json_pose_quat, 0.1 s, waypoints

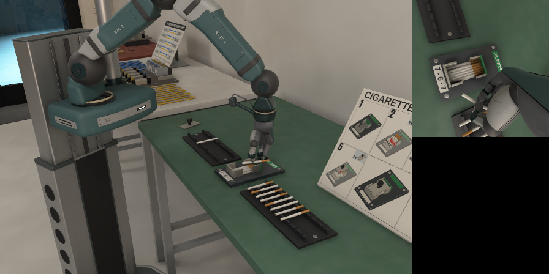R 527 186 68, 3 -60 -80, -6 79 -60, 0, tips 18 37 106, 19 53 108, 6 44 69. Base. Camera 1107 -672 590, -61 69 -38, 76 64 -6
{"arm": {"position": [0.527, 0.186, 0.068], "rotation": [0.006, -0.032, 0.947, -0.319], "gripper": 0.000, "thumb": [0.018, 0.037, 0.106], "index": [0.019, 0.053, 0.108], "middle": [0.006, 0.044, 0.069]}, "base": [0.000, 0.000, 0.000]}

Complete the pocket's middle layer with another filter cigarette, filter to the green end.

{"arm": {"position": [0.494, 0.202, 0.065], "rotation": [0.025, -0.219, 0.921, -0.322], "thumb": [0.018, 0.039, 0.106], "index": [0.019, 0.051, 0.107]}}
